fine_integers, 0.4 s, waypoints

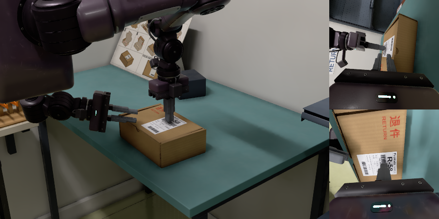R 441 -26 95, 0 0 -100, 100 0 0, 0. L 345 21 107, 85 -50 -19, -25 -5 -97, 14. Base. Camera -221 -1006 635, 50 77 -40, 83 -56 -2
44111,-2569,9496,-22226,-22179,28,0,34478,2061,10734,-11890,17135,-15546,1411,0,0,0

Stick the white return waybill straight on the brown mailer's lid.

42319,-2503,8341,-22229,-22186,30,0,35217,8136,12322,-15035,17157,-15829,4011,-13,6,1
